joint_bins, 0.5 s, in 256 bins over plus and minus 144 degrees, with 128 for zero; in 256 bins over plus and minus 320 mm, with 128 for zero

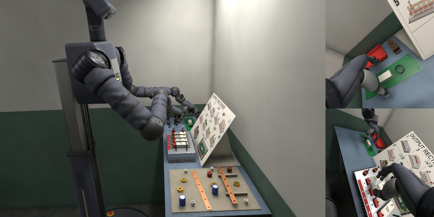R joints 44 13 -80 109 22 -73 48, 386 115 986, -3 3 -100, 74 67 0, 33, tips 15 23 125, 24 71 125, 7 71 125, -10 41 64, -22 39 59. L joints 2 39 -2 88 38 -52 2, 515 434 898, 0 0 -100, -100 -3 0, 94, tips 15 8 124, 24 -101 125, 6 -101 125, -10 -40 66, -22 -39 60. Torso joints 868. Base. Camera 369 -1039 1475, -3 95 -32, 100 2 -4

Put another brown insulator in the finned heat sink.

129 147 133 129 142 143 116 88 128 128 128 128 128 128 128 128 128 128 128 128 128 128 128 128 128 128 128 128 128 128 250 128 128 128 128 128 128 128 128 128 128 128 128 128 128 128 128 128 128 128
